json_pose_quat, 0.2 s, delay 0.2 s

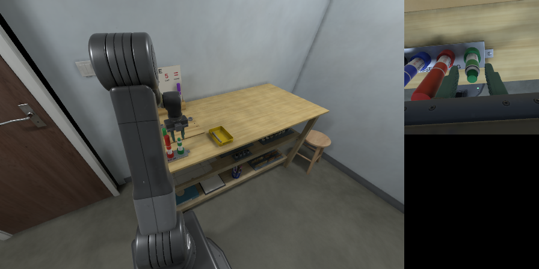R 494 -196 940, 0 0 -100, -2 -100 0, 41. Base. Camera -94 -40 1471, 68 -35 -65, -46 -89 0
{"arm": {"position": [0.494, -0.196, 0.940], "rotation": [0.000, -1.000, 0.009, 0.001], "gripper": 0.041}, "base": [0.000, 0.000, 0.000]}

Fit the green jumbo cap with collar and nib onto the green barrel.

{"arm": {"position": [0.566, -0.188, 0.939]}}
